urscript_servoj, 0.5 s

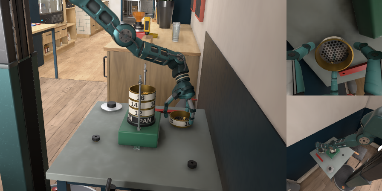R joints -20 40 31 -43 -67 -88, 575 102 40, 0 -1 -100, -56 83 0, 116, tips 0 -67 153, 57 33 153, -58 33 153. Torso joints 752. Base. Camera 471 -1029 561, -6 93 -36, 100 8 4
servoj([-0.3415, 0.7008, 0.5414, -0.7502, -1.1652, -1.5415])
rq_move(54)
set_thumb([0.000, -0.067, 0.153])
set_index([0.057, 0.033, 0.153])
set_middle([-0.058, 0.033, 0.153])
set_torso([0.752])
set_base([0.000, 0.000, 0.0000])

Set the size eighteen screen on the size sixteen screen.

servoj([-0.3412, 0.7203, 0.4811, -0.7631, -1.1345, -1.5095])
rq_move(82)
set_thumb([0.000, -0.058, 0.153])
set_index([0.053, 0.030, 0.153])
set_middle([-0.050, 0.028, 0.153])
set_base([0.000, 0.000, -0.0005])
